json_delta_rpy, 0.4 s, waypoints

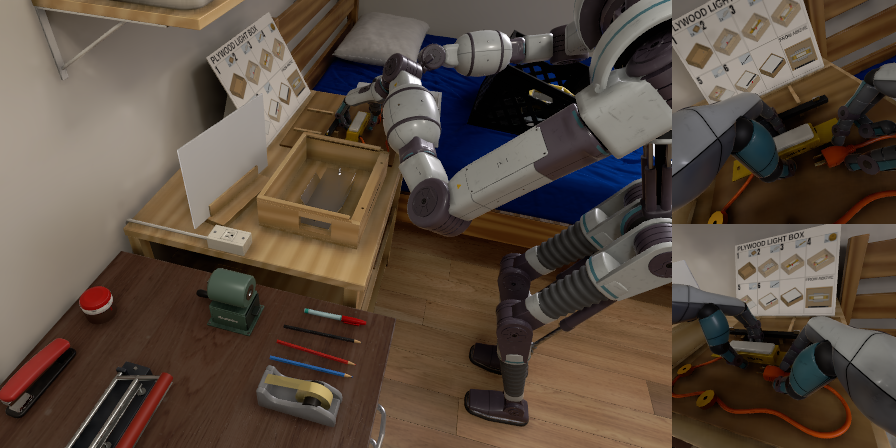R 627 -342 28, 5 64 -76, 100 1 7, 5, tips 23 39 154, 24 74 155, 9 54 93. L 665 -241 31, 1 -18 -98, -100 -4 0, 48, tips 22 -28 153, 30 -96 154, 6 -96 154. Base. Camera 379 1039 764, 20 -72 -66, -95 -30 4

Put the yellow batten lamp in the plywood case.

{"right": {"position": {"x": 0.0, "y": 0.3, "z": -2.3}, "rotation": {"roll": 0.0, "pitch": -0.1, "yaw": 0.0}, "grip": 0.00, "thumb": {"thumb_x": 1.0, "thumb_y": 31.4, "thumb_z": -11.5}, "index": {"index_x": 5.3, "index_y": -27.6, "index_z": -12.1}, "middle": {"middle_x": 0.0, "middle_y": 0.1, "middle_z": -6.2}}, "left": {"position": {"x": 0.6, "y": -0.4, "z": 0.2}, "grip": 0.37, "thumb": {"thumb_x": 0.0, "thumb_y": -3.4, "thumb_z": 0.0}, "index": {"index_x": 0.0, "index_y": -0.5, "index_z": 0.0}, "middle": {"middle_x": 0.1, "middle_y": 0.3, "middle_z": -0.2}}}
